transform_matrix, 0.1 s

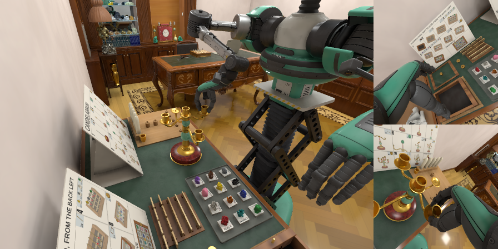R 385 -56 221, 0 -1 -100, 49 -87 1, 23, tips 15 28 124, 24 65 125, 7 67 125, -10 42 57, -22 42 52. L 395 430 315, 0 1 -100, -100 0 0, 96, tips 15 12 123, 21 -106 124, 4 -106 125, -13 -107 122, -28 -104 102. Base. Camera 733 544 579, -34 -77 -53, -91 41 0
right matrix: 0.870 0.493 0.001 0.385 0.493 -0.870 -0.006 -0.056 -0.002 0.006 -1.000 0.221; gripper: 0.023; thumb: 0.015 0.028 0.124; index: 0.024 0.065 0.125; middle: 0.007 0.067 0.125; ring: -0.010 0.042 0.057; little: -0.022 0.042 0.052
left matrix: -0.002 -1.000 -0.002 0.395 -1.000 0.002 0.008 0.430 -0.008 0.002 -1.000 0.315; gripper: 0.096; thumb: 0.015 0.012 0.123; index: 0.021 -0.106 0.124; middle: 0.004 -0.106 0.125; ring: -0.013 -0.107 0.122; little: -0.028 -0.104 0.102
base: 0.000 0.000 0.000

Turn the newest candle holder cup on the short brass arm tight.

right matrix: 0.861 0.508 0.001 0.384 0.508 -0.861 -0.006 -0.056 -0.002 0.006 -1.000 0.222; gripper: 0.008; thumb: 0.016 0.033 0.123; index: 0.024 0.062 0.124; middle: 0.007 0.063 0.124
